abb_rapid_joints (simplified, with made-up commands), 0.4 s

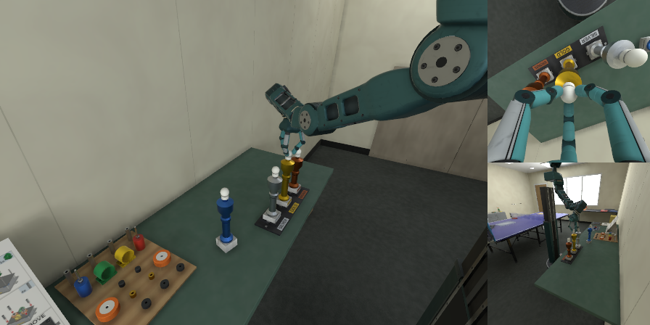R joints 38 54 46 -40 -111 -82, 464 -383 285, 0 0 -100, 84 54 0, 24, tips 0 -19 152, 18 10 152, -18 10 153. Torso joints 838. Base. Camera 158 461 697, 47 -75 -47, -85 -53 1
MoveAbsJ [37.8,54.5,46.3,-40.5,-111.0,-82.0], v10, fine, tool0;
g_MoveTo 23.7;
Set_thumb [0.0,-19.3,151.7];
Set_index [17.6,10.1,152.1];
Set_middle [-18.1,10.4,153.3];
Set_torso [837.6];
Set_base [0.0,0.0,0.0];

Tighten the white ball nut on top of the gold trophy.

MoveAbsJ [37.9,44.0,70.0,-37.5,-96.8,-120.0], v300, fine, tool0;
g_MoveTo 21.2;
Set_thumb [0.0,-19.2,152.6];
Set_index [16.1,9.4,152.4];
Set_middle [-16.2,9.6,152.4];
